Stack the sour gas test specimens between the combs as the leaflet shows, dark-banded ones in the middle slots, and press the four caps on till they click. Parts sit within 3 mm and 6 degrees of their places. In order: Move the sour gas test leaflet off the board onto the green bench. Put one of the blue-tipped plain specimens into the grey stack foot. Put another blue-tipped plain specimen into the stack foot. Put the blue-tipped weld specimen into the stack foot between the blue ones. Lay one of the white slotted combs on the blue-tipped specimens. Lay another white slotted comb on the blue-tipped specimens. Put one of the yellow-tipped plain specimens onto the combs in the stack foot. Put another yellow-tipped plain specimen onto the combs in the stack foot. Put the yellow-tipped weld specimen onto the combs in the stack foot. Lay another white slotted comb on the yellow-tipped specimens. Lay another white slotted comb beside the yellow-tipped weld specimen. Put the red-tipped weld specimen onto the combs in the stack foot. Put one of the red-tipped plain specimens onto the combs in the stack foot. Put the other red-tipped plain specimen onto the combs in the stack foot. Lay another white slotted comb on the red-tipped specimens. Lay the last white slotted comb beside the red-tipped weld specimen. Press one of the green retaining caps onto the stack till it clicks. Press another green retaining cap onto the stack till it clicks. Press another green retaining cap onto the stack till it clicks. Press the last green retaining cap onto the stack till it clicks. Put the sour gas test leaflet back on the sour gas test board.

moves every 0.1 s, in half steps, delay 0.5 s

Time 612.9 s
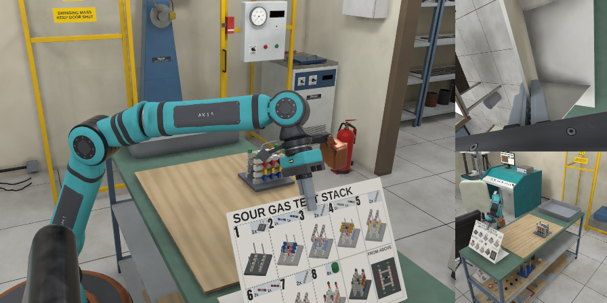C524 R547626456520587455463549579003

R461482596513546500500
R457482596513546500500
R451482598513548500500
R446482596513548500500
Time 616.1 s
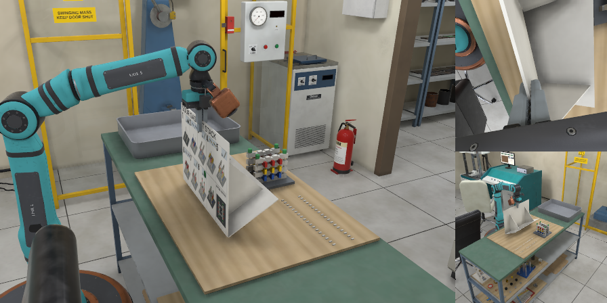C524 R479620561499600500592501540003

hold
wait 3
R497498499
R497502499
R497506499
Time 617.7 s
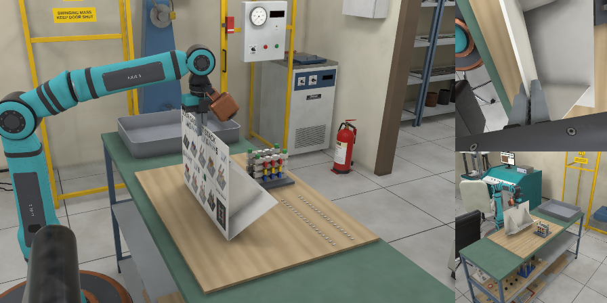C524 R479623561500600500592500540003

hold
hold
hold
hold
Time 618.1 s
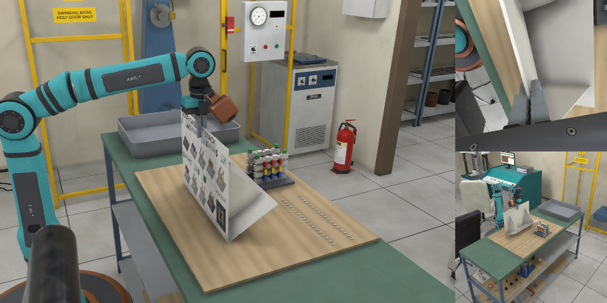C524 R479624561500600500592500540003

hold
R497498499500500500531
hold
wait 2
R506496504
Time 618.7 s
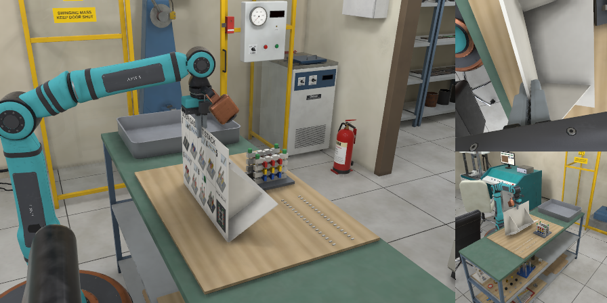C524 R479624561500600500592500540003

R523492511
R544492519
R561494526
R569502529
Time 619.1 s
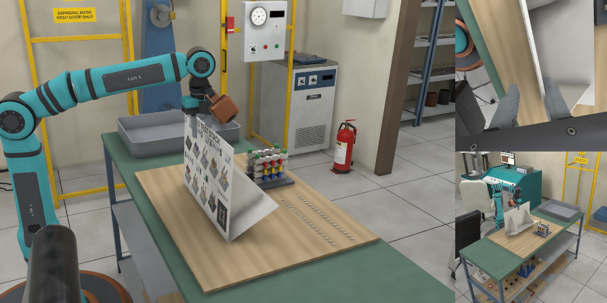C524 R479624561500600500592500540034

R573508532
R573514532
R573516532
R573520532
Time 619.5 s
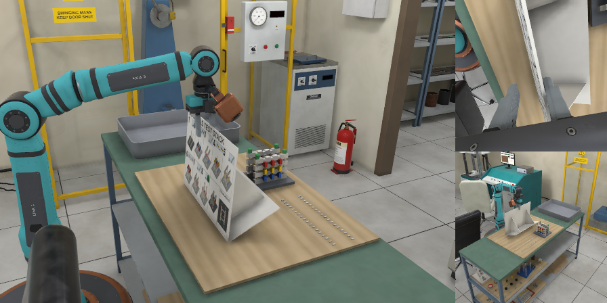C524 R483623563500600500592500540034

R572524530
R569524529
R560522525
R547504520
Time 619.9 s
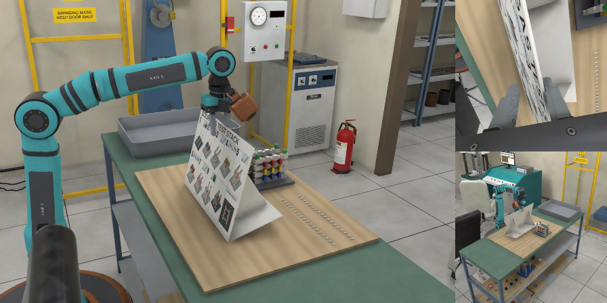C524 R495625568500600500592500540034

R527476511
R512448506
R500428500
R488426497500502500540
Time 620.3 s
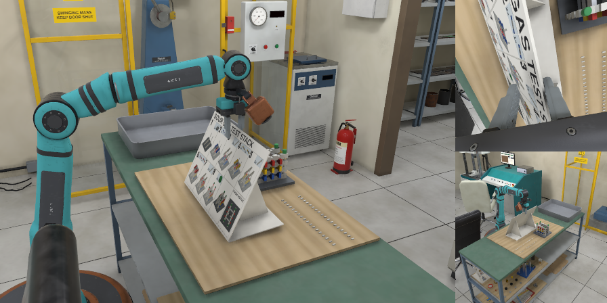C524 R506629573500600500592500540034

R472442493500502500540
R448460489500500500540
R421472482500500500540
R394478477500500500533
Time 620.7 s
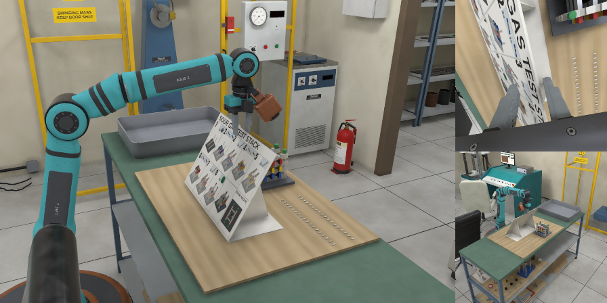C524 R511626575500600500592500540034

R376478472
R379482473
R396484476
R425488482
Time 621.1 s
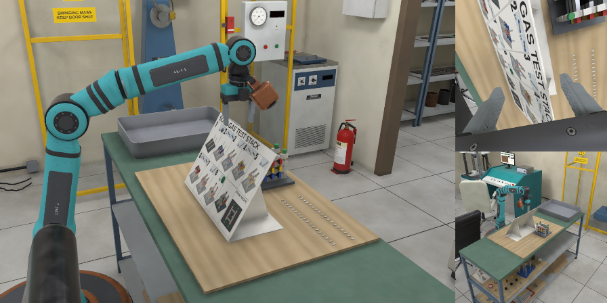C524 R507617574500600500592500539088

R455492490
R478496495
hold
hold
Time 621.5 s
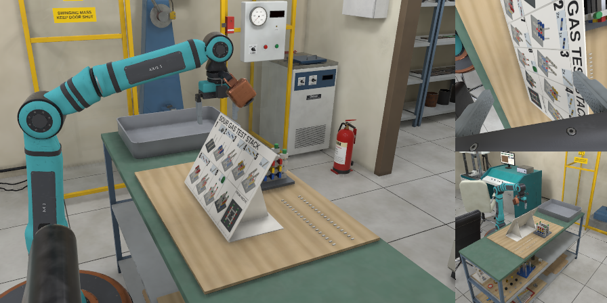C524 R489614570500600500592500539110

hold
hold
hold
hold
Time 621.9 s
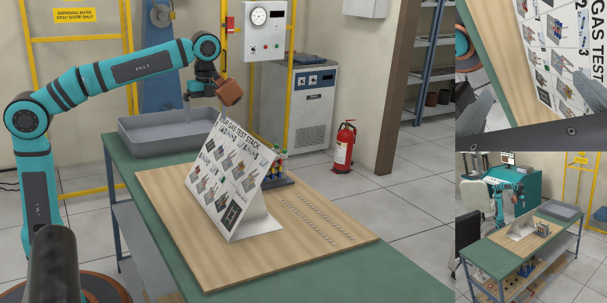C524 R482613569500600500592500539110

hold
hold
hold
hold
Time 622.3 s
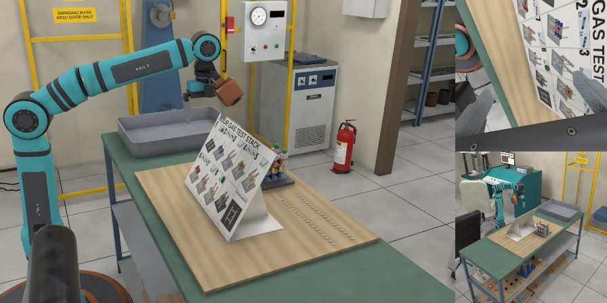C524 R482613569500600500592500539110

hold
hold
hold
hold
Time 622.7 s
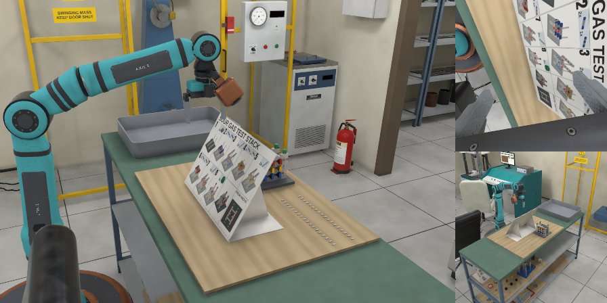C524 R482613569500600500592500539110

done
